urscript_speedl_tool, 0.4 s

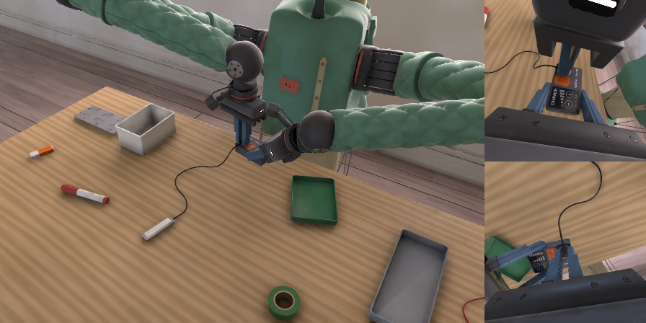R 6 577 792, 0 100 1, -73 0 68, 11. L 48 595 767, -56 64 53, 68 0 73, 55. Camera 1541, 0 64 77, 100 -1 0

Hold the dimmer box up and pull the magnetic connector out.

speedl(in_tool([0.000, -0.001, -0.025, 0.00, 0.00, 0.00]), a=5) # right
rq_move(255) # right
speedl(in_tool([0.000, 0.000, 0.000, 0.00, 0.00, 0.00]), a=5) # left
rq_move(152) # left
